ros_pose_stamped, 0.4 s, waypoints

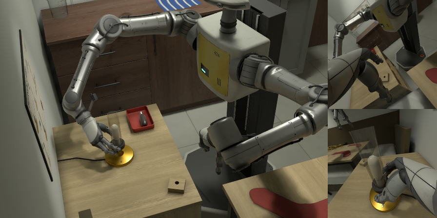R 613 34 79, -65 28 -71, 41 91 -1, 66, tips 12 9 134, 26 91 135, 7 92 135, -11 43 72. L 431 440 262, 0 0 -100, 28 96 0, 104, tips 9 10 133, 25 -108 136, 7 -112 135, -11 -44 71. Base. Camera 984 1162 1228, -36 -68 -64, -86 50 -5
right_pose: {position: {x: 0.6130, y: 0.0341, z: 0.0787}, orientation: {x: -0.194, y: -0.904, z: -0.076, w: 0.373}}
right_gripper: {position: 0.0665}
right_thumb: {thumb_x: 0.0117, thumb_y: 0.0089, thumb_z: 0.1341}
right_index: {index_x: 0.0256, index_y: 0.0914, index_z: 0.1354}
right_middle: {middle_x: 0.0070, middle_y: 0.0918, middle_z: 0.1353}
right_ring: {ring_x: -0.0108, ring_y: 0.0431, ring_z: 0.0715}
left_pose: {position: {x: 0.4309, y: 0.4398, z: 0.2623}, orientation: {x: -0.142, y: -0.990, z: 0.001, w: 0.000}}
left_gripper: {position: 0.1037}
left_thumb: {thumb_x: 0.0087, thumb_y: 0.0104, thumb_z: 0.1329}
left_index: {index_x: 0.0253, index_y: -0.1075, index_z: 0.1363}
left_middle: {middle_x: 0.0072, middle_y: -0.1122, middle_z: 0.1354}
left_ring: {ring_x: -0.0106, ring_y: -0.0439, ring_z: 0.0712}
base: {forward: 0.0000, left: 0.0000, turn_left: 0.000}

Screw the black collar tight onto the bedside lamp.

right_pose: {position: {x: 0.6146, y: 0.0367, z: 0.0790}, orientation: {x: -0.116, y: -0.916, z: -0.046, w: 0.381}}
right_gripper: {position: 0.0528}
right_thumb: {thumb_x: 0.0135, thumb_y: 0.0173, thumb_z: 0.1342}
right_index: {index_x: 0.0254, index_y: 0.0844, index_z: 0.1354}
right_middle: {middle_x: 0.0070, middle_y: 0.0875, middle_z: 0.1353}
right_ring: {ring_x: -0.0110, ring_y: 0.0439, ring_z: 0.0711}
left_pose: {position: {x: 0.4305, y: 0.4395, z: 0.2626}, orientation: {x: -0.148, y: -0.989, z: 0.000, w: 0.000}}
left_thumb: {thumb_x: 0.0091, thumb_y: 0.0096, thumb_z: 0.1330}
left_index: {index_x: 0.0256, index_y: -0.1119, index_z: 0.1348}
left_middle: {middle_x: 0.0071, middle_y: -0.1120, middle_z: 0.1354}
left_ring: {ring_x: -0.0106, ring_y: -0.0440, ring_z: 0.0709}
base: {forward: -0.0001, left: -0.0002, turn_left: 0.000}
